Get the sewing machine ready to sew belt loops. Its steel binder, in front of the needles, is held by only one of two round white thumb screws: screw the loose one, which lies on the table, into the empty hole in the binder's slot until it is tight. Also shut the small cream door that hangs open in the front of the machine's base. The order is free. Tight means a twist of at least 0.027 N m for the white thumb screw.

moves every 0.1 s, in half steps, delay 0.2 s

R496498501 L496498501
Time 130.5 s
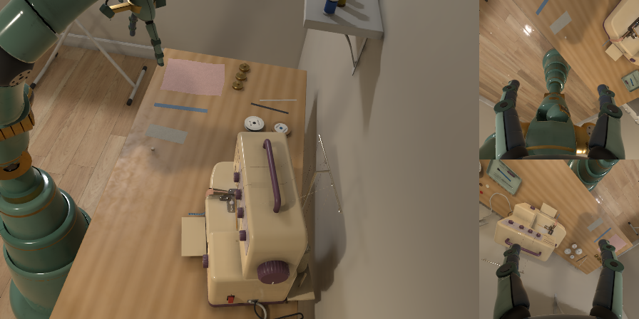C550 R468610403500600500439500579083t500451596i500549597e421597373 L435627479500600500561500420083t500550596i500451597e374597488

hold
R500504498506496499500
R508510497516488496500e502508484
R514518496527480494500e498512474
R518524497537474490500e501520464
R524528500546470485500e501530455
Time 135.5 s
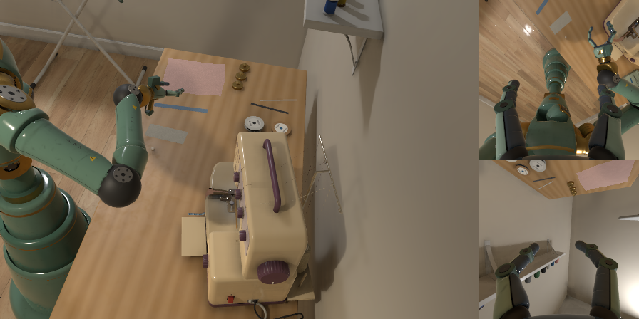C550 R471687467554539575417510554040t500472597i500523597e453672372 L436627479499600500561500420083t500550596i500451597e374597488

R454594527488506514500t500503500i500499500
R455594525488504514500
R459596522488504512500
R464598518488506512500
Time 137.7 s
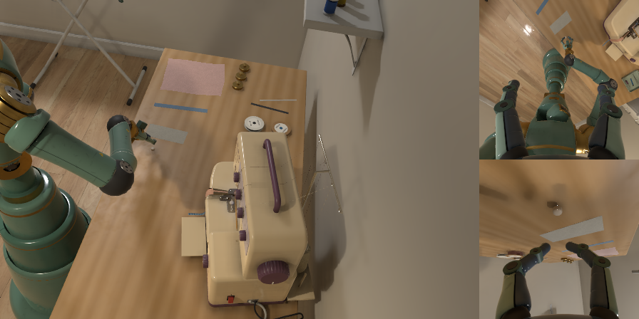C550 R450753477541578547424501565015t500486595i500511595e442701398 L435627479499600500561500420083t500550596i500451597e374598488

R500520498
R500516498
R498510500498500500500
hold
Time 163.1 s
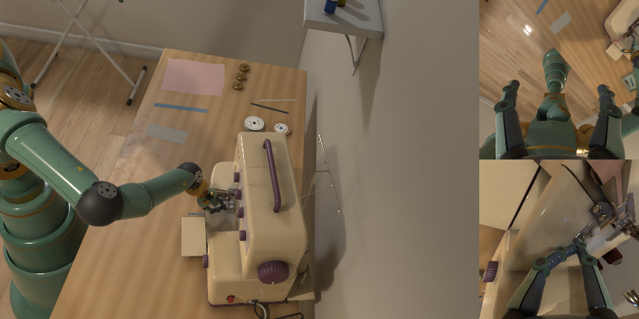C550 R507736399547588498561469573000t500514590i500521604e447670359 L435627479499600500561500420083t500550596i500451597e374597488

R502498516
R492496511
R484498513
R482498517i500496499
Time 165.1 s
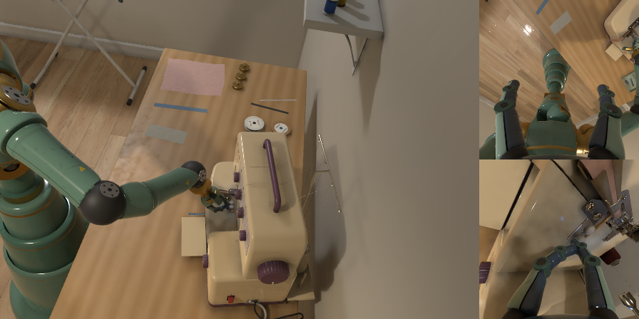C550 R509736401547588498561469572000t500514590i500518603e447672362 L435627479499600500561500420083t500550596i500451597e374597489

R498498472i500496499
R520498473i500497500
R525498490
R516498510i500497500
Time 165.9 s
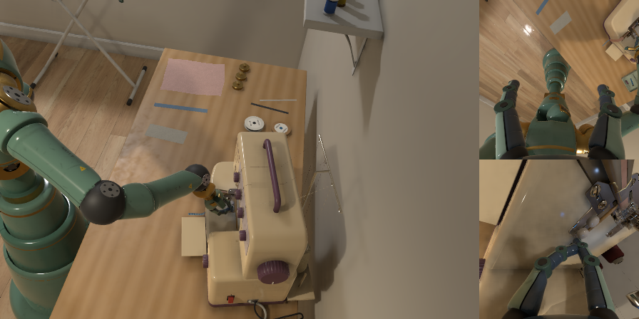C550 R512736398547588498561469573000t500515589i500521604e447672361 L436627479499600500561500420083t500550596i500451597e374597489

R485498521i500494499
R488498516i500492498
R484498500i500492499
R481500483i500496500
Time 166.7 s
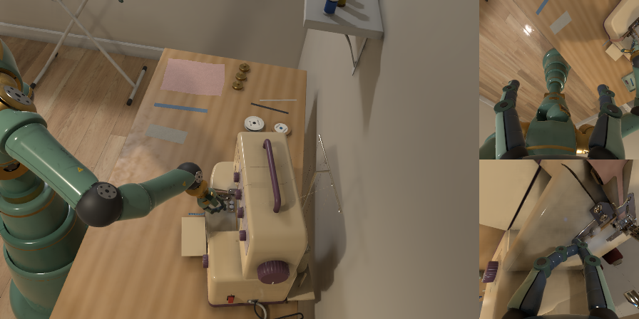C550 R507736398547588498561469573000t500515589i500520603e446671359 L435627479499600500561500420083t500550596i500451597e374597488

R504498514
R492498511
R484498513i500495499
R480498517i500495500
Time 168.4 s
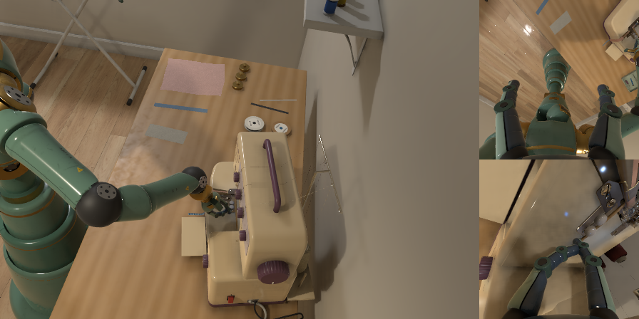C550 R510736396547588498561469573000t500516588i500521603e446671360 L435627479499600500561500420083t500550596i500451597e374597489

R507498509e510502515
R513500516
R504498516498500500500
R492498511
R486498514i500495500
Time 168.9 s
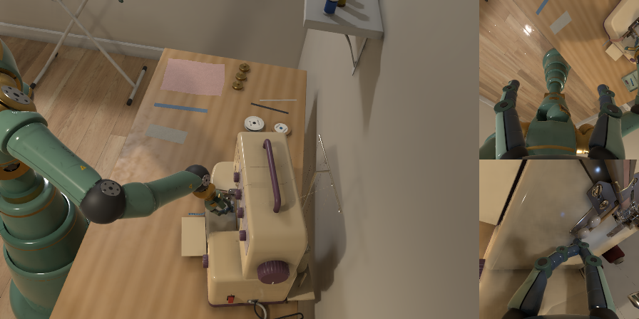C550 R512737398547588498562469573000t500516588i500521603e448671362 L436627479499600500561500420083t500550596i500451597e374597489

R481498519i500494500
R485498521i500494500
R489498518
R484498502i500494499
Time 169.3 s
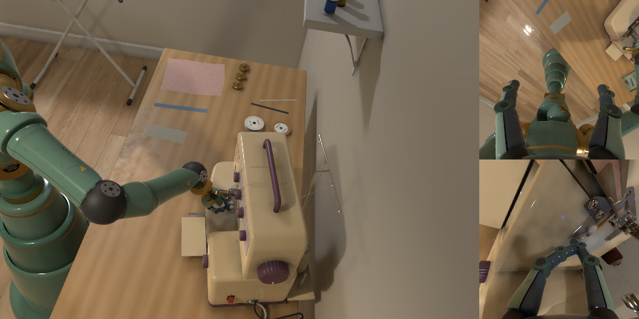C550 R509737400547588497562470573000t500515589i500518603e448672362 L435627479500600500561500420083t500550596i500451597e374597489

R483498482t500504497i500494499
R498498472i500497499
R518498473
R523498490i500497500
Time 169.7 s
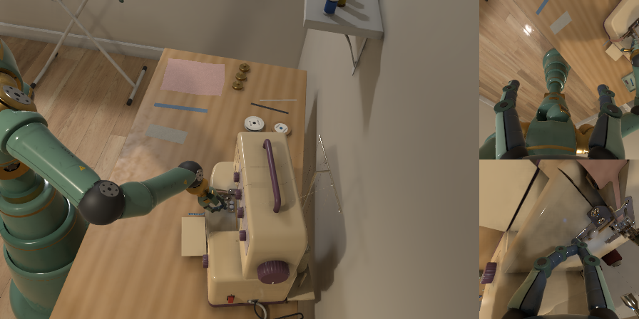C550 R507737400547588497561470573000t500515589i500520603e447671361 L436627479499600500561500420083t500550596i500451597e374597489

R518496511
R504496514
R492498511
R484498513t500503497i500495500
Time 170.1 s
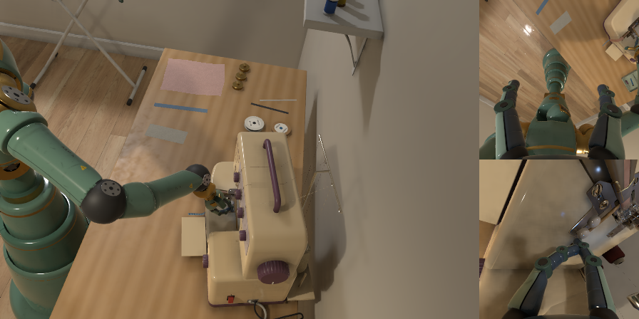C550 R512737398547588497562470573000t500516589i500520603e448671362 L436627479499600500561500420083t500550596i500451597e374597489

R480500517i500494499
R483500523i500494499
R487500520i500493499
R484498502t500504497i500493499
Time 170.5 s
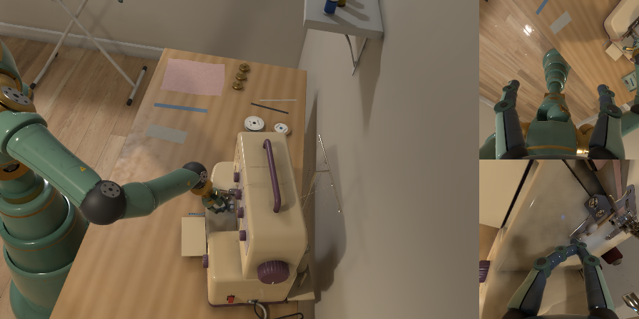C550 R509737400547588497562470573000t500515589i500518603e448672362 L435627479500600500561500420083t500550596i500451597e374597489

R481498483i500496500
R498498472i500497500
R520498473i500497500
R523498490i500497500
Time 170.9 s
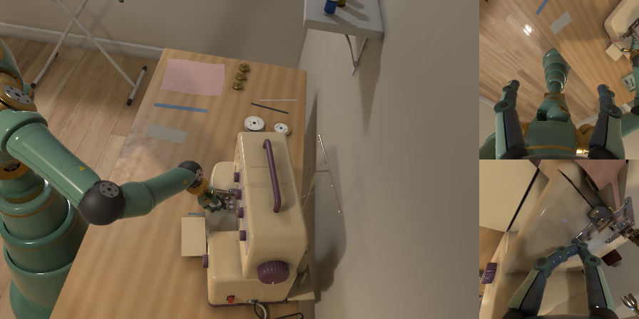C550 R507737400547588497561470573000t500516589i500520603e447671361 L436627479499600500561500420083t500550596i500451597e374597489

R516498510
R504498514
R492498511i500495499
R484498513
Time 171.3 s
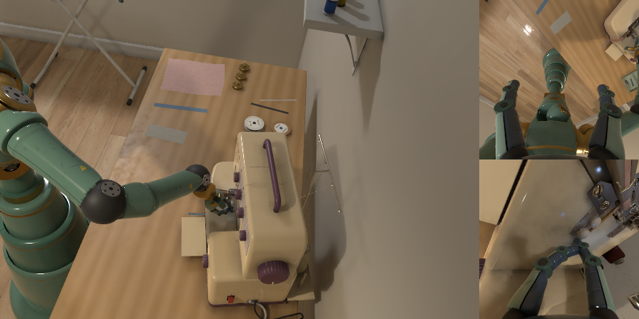C550 R512737398547588497562470573000t500516589i500520603e448672362 L436627479499600500561500420083t500550596i500451597e374597489

R480498517i500495499
R485498521i500494499
R489498518i500493499
R484498502i500492499
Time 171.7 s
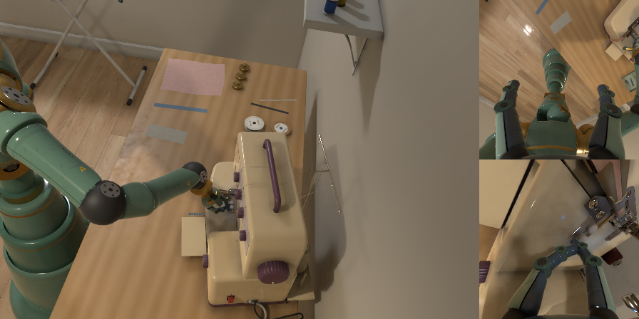C550 R509737400547588497562470573000t500515589i500518602e448672362 L435627479500600500561500420083t500550596i500451597e374597489

R481498483i500495500
R498498472i500497500
R518498473i500497500
R523498492
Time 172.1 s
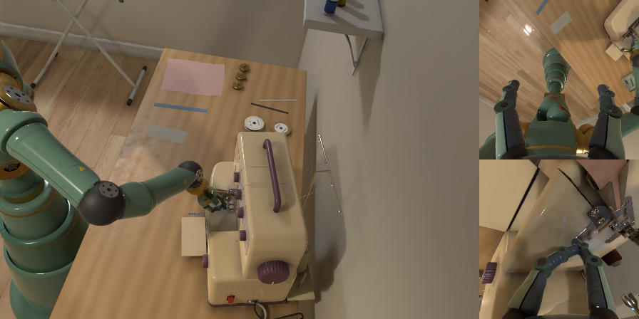C550 R507737400547588497561470573000t500516589i500520603e447671360 L436627479499600500561500420083t500550596i500451597e374597489

R518498509
R504498514i500496500
R492498511
R484498513t500503497i500495500
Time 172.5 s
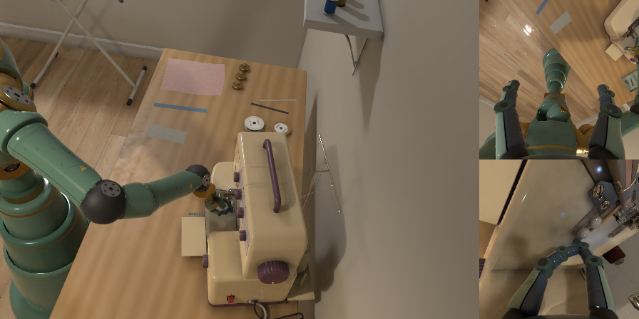C550 R512737398547588497561470573000t500516589i500520603e448672362 L436627479499600500561500420083t500550596i500451597e374597489

R480498517i500494500
R485498521i500494499
R489498518
R484498502i500494499
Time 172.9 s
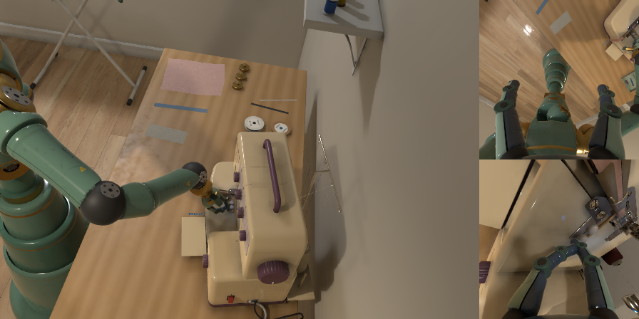C550 R509737400547588497562470573000t500515589i500518603e448672362 L435627479499600500561500420083t500550596i500451597e374597489

R481498485i500496500
R498498472i500497500
R520498473i500497500
R525496490
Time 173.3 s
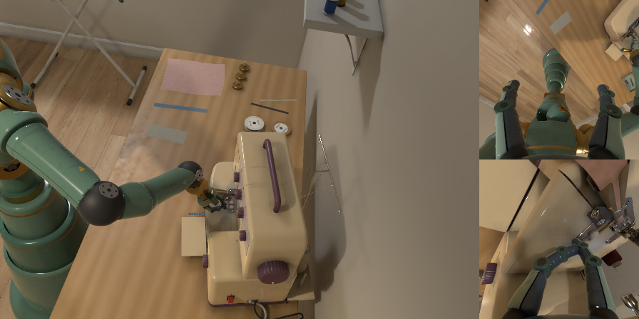C550 R507737401547588497561470573000t500516589i500520603e447671360 L436627479499600500561500420083t500550596i500451597e374597489

R516496510
R502498514i500496500
R492498511
R486498512i500495500
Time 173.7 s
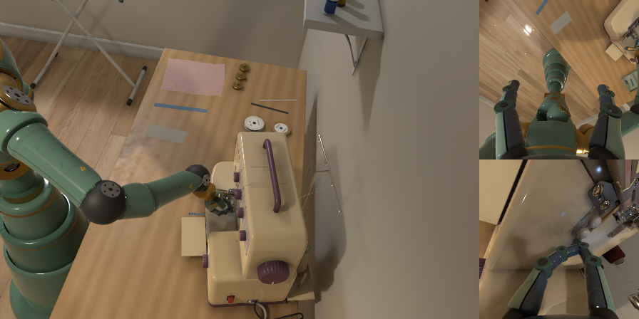C550 R512737398547588497562470573000t500516588i500520603e448672362 L436627479499600500561500420083t500550596i500451597e374597489

R480500517i500494499
R483500523i500494499
R489500518t500504497i500494499
R484498500
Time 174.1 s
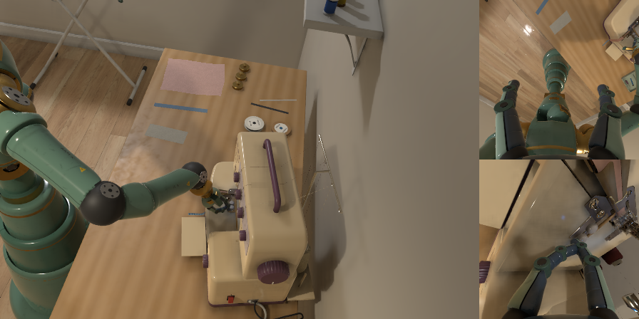C550 R509737400547588497562470573000t500515589i500518603e447672362 L435627479500600500561500420083t500550596i500451597e374597489

R481498483i500496500
R498498472i500497500
R518498473i500497500
R523498492
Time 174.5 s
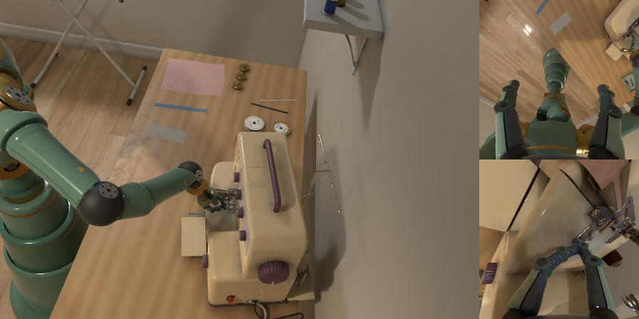C550 R507737400547588497561470573000t500516589i500520603e447671360 L436627479499600500561500420083t500550596i500451597e374597489

R518498511
R504496514
R491498509
R484498513i500496500
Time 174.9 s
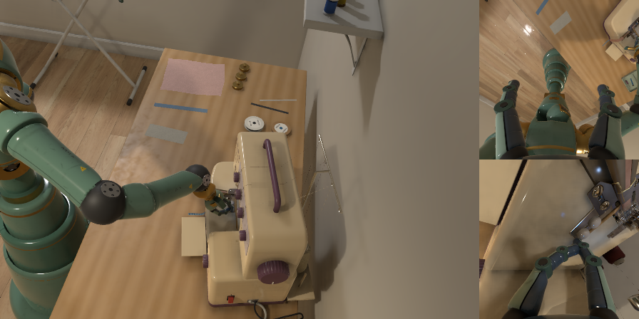C550 R512737398547588497562470573000t500516589i500520603e448672362 L436627479499600500561500420083t500550596i500451597e374597489

R480498517i500494499
R483498521i500494499
R489498518i500495499
R486498502i500494499
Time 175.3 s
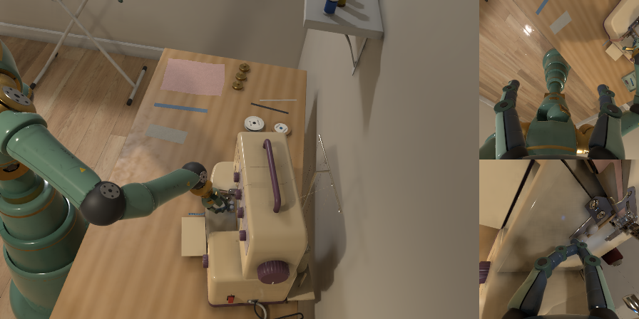C550 R509737400547588497562470573000t500515589i500518603e447672362 L435627479500600500561500420083t500550596i500451597e374597489

R481498483i500496500
R498498472i500497500
R518498471
R516498483
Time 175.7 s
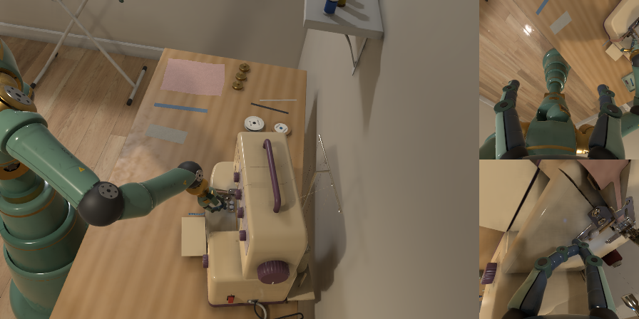C550 R507737400547588497561470573000t500516589i500520603e447672360 L436627479499600500561500420083t500550596i500451597e374597489

hold
hold
hold
hold
R505498507
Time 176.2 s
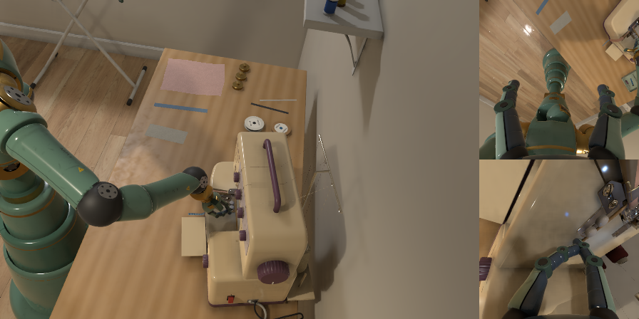C550 R510737396547588497561470573000t500516589i500521603e447671360 L435627479499600500561500420083t500550596i500451597e374597489

R510498515502500500500e511502517
R504496516e510502515
R494496513
R484498513t500503497i500495500
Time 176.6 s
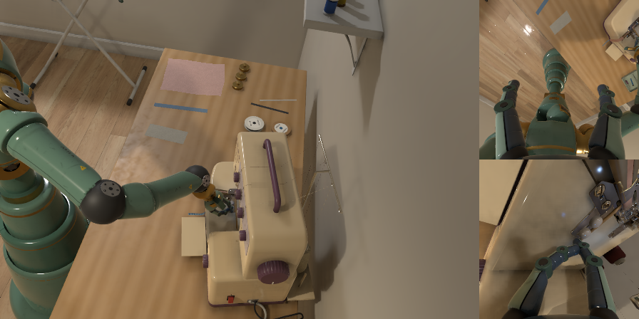C550 R512737398547588498561469573000t500516589i500521603e448671362 L436627479499600500561500420083t500550596i500451597e374597489

R480498517i500494500
R483500521i500494500
R489500518500500500500t500504497i500493499
R484500502i500492499
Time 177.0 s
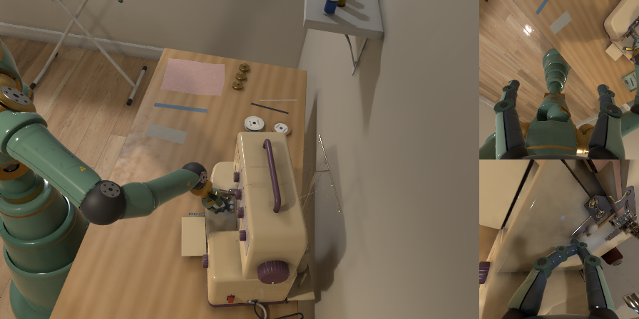C550 R509737400547588498562469572000t500515589i500518603e448671362 L435627479500600500561500420083t500550596i500451597e374597489

R481498485i500495499
R498496472i500497500
R520496473t500503497i500497500
R523498490
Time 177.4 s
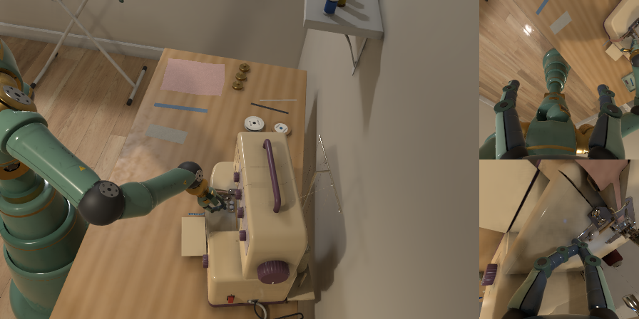C550 R507737400547588498562469572000t500516589i500519603e447671360 L436627479499600500561500420083t500550596i500451597e374598489

R516498510t500502498i500496500
R504498514
R492498511
R484498513i500495499
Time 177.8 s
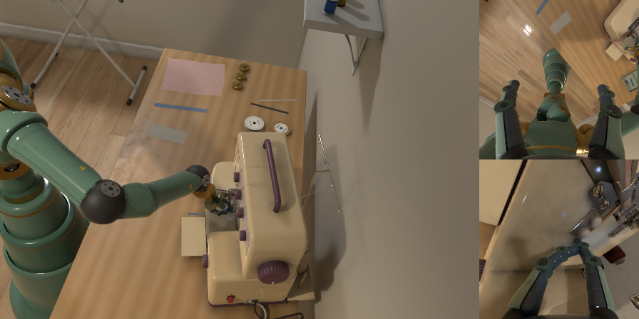C550 R512737398547588498562469572000t500516589i500521603e448672362 L436627479499600500561500420083t500550596i500451597e374597489

R480498517i500494499
R485500521i500494499
R489500518
R484498502i500493499
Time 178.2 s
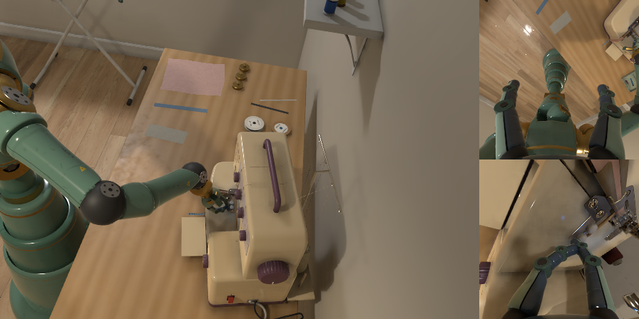C550 R509737400547588498562469572000t500515589i500518603e448672362 L435627479499600500561500420083t500550596i500451597e374597489

R481498483i500495500
R498498472i500497500
R518498473i500497500
R523498490t500503497i500497500
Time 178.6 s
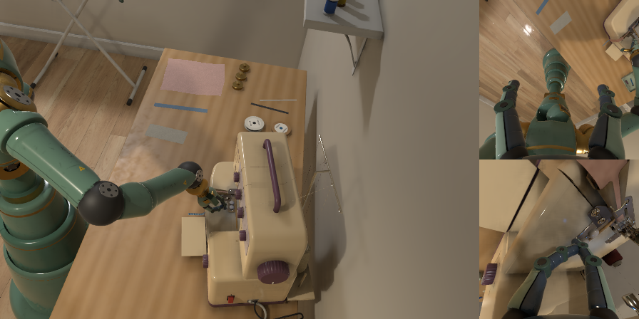C550 R507737399547588498562469572000t500516589i500520603e447671360 L436627479499600500561500420083t500550596i500451597e374598489

R518498509t500503498
R504498514
R492496511
R484496513i500495500
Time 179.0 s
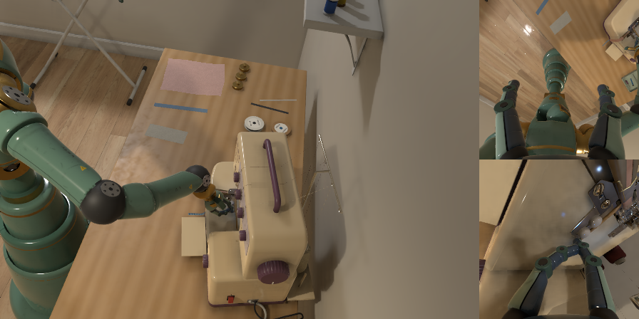C550 R512737398547588498562469572000t500516589i500521603e448672362 L436627479499600500561500420083t500550596i500451597e374597489

R480498517i500494499
R483498523t500503497i500494499
R489498518i500493499
R486498500i500492499
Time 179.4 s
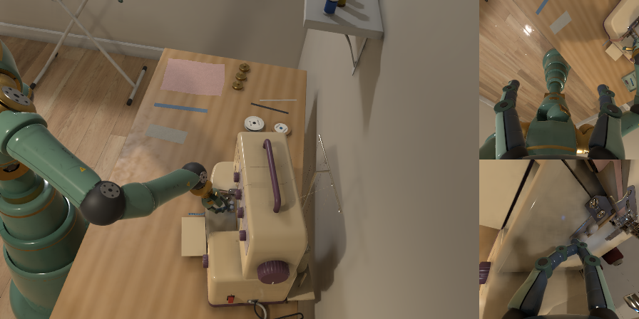C550 R509737400547588497562469572000t500515590i500519603e448672362 L435627479500600500561500420083t500550596i500451597e374597489

R481498483i500496500
R498498474i500497500
R518498473i500497500
R523498490i500497500
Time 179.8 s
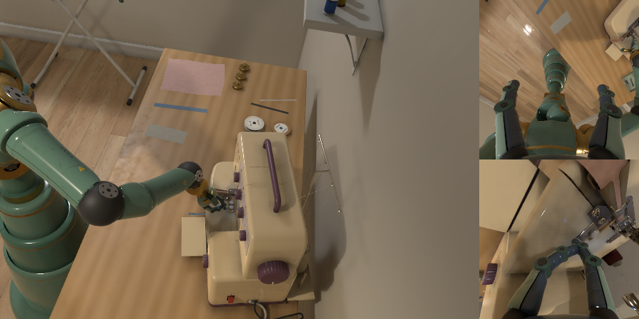C550 R507737399547588498562469572000t500516589i500520603e447671360 L436627479499600500561500420083t500550596i500451597e374597489

R518498509t500503497
R504496514t500502498
R492496511
R486498512i500496500
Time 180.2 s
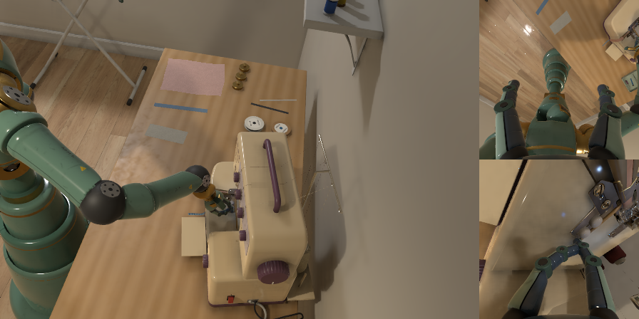C550 R512737398547588498562469572000t500516589i500521603e447672362 L436627479499600500561500420083t500550596i500451597e374597489

R480498517i500495499
R483498521i500495499
R489498518i500493499
R484498500
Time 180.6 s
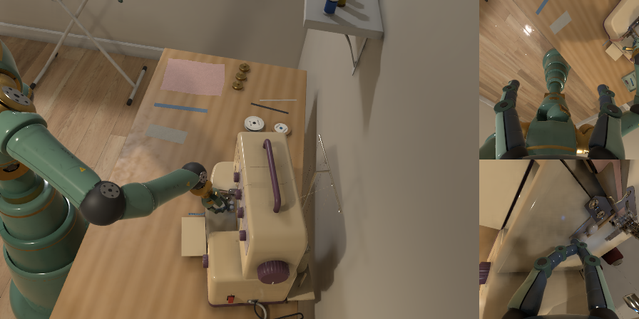C550 R509737400547588498562469572000t500515589i500518603e447672362 L435627479500600500561500420083t500550596i500451597e374597489

R481498483t500503497i500496500
R498498472i500497500
R520498473i500497500
R525498492i500497500
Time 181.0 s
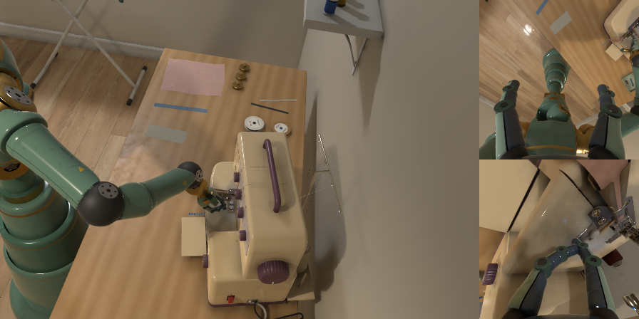C550 R507737399547588498562469572000t500516589i500520603e447671360 L435627479499600500561500420083t500550596i500451597e374597489

R516498512t500503498
R502496514t500504497
R491496509t500503498
R486498512i500496500
